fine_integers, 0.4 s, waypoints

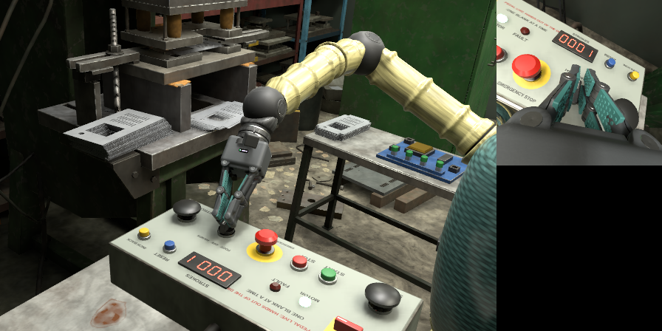R 514 428 905, -16 73 -66, 98 21 0, 10. Base. Camera 71 1078 1371, 48 -77 -42, -83 -55 6
51368,42784,90547,-15070,-18638,-6801,986,0,0,0

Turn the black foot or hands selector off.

51459,42982,90543,-17710,-16938,-7896,0,41,2,-2
